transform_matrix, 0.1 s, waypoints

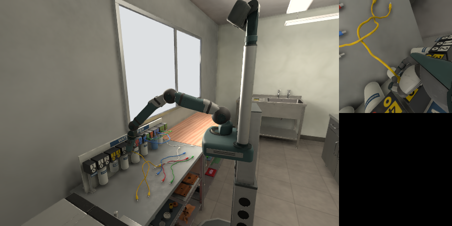R 709 51 169, 26 -57 -78, 13 82 -56, 0, tips 18 36 106, 18 59 108, 6 43 74. Base. Camera -1 1002 768, 36 -90 -25, -93 -37 -4
matrix: -0.958 0.130 0.255 0.709 -0.041 0.819 -0.572 0.051 -0.283 -0.558 -0.780 0.169; gripper: 0.000; thumb: 0.018 0.036 0.106; index: 0.018 0.059 0.108; middle: 0.006 0.043 0.074
base: 0.000 0.000 0.000

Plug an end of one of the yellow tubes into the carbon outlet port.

matrix: -0.958 0.130 0.255 0.710 -0.041 0.820 -0.571 0.051 -0.283 -0.558 -0.780 0.169; index: 0.019 0.055 0.108; middle: 0.006 0.043 0.073
base: 0.000 0.000 -0.001
